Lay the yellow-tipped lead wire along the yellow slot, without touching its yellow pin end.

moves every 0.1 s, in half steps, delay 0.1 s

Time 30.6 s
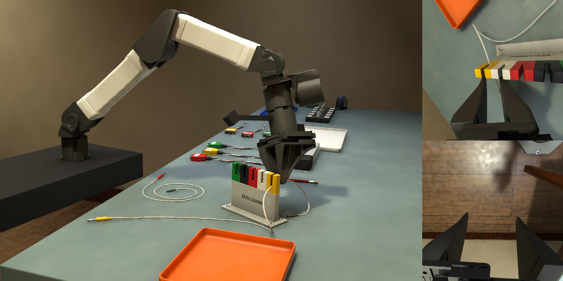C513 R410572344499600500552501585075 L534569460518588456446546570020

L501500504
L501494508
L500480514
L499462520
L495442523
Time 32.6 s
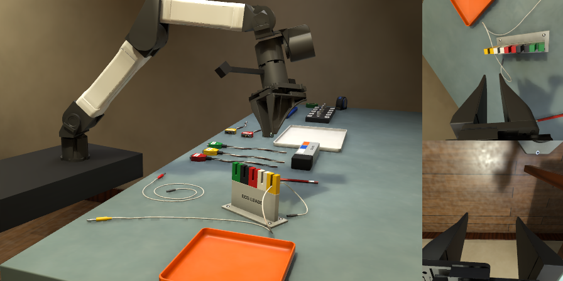C513 R410572344499600500552501585075 L530546469519587455446548569020

hold
hold
hold
hold
hold
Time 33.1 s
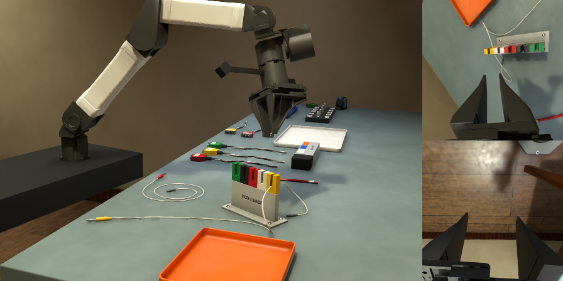C513 R410572344499600500552501585075 L530546469519587455446548569020

hold
hold
hold
hold
hold
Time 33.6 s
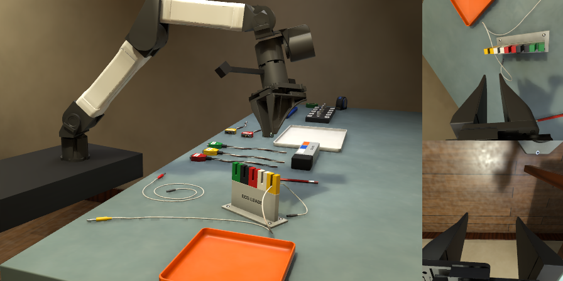C513 R410572344499600500552501585075 L530546469519587455446548569020

hold
hold
hold
hold
hold
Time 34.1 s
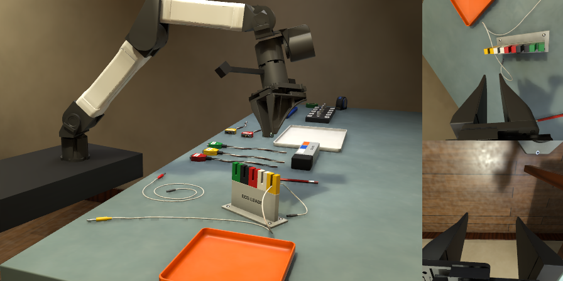C513 R410572344499600500552501585075 L530546469519587455446548569020

hold
hold
hold
hold
hold
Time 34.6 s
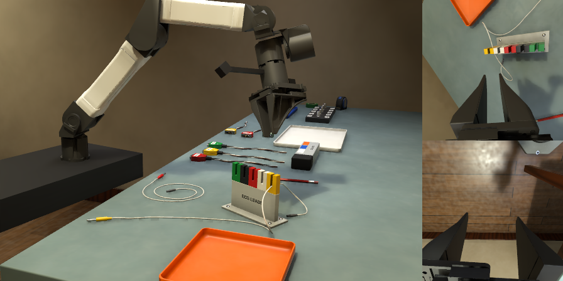C513 R410572344499600500552501585075 L530546469519587455446548569020

done
